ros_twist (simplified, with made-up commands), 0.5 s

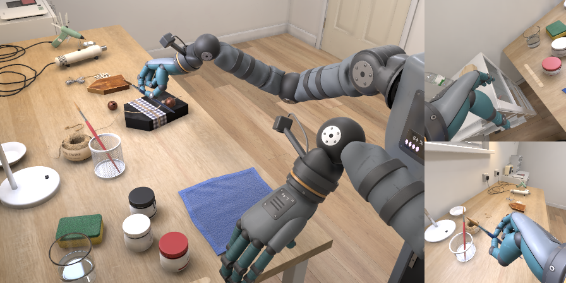R 431 -593 943, 56 1 -83, 15 -98 9, 0, tips 18 35 106, 19 55 108, 7 44 68, -10 42 60, -21 40 54. L 453 -14 951, 0 0 -100, -100 0 0, 96, tips 15 12 123, 21 -106 124, 4 -106 125, -13 -107 122, -28 -104 102. Camera 704 303 1457, -38 -72 -58, -88 47 0

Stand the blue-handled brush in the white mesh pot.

right_twist: {linear: {x: 0.156, y: 0.093, z: 0.087}, angular: {x: 0.02, y: -0.60, z: 0.44}}
right_gripper: {position: 0.001}
right_thumb: {thumb_x: 0.002, thumb_y: 0.004, thumb_z: 0.000}
right_index: {index_x: 0.001, index_y: -0.002, index_z: 0.000}
right_middle: {middle_x: 0.000, middle_y: 0.000, middle_z: -0.004}
right_ring: {ring_x: 0.001, ring_y: 0.001, ring_z: -0.005}
right_little: {little_x: -0.001, little_y: 0.000, little_z: -0.002}
left_twist: {linear: {x: 0.000, y: 0.000, z: 0.000}, angular: {x: 0.00, y: 0.00, z: 0.00}}
left_gripper: {position: 0.096}
left_thumb: {thumb_x: 0.000, thumb_y: 0.000, thumb_z: 0.000}
left_index: {index_x: 0.000, index_y: 0.000, index_z: 0.000}
left_middle: {middle_x: 0.000, middle_y: 0.000, middle_z: 0.000}
left_ring: {ring_x: 0.000, ring_y: 0.000, ring_z: 0.000}
left_little: {little_x: 0.000, little_y: 0.000, little_z: 0.000}
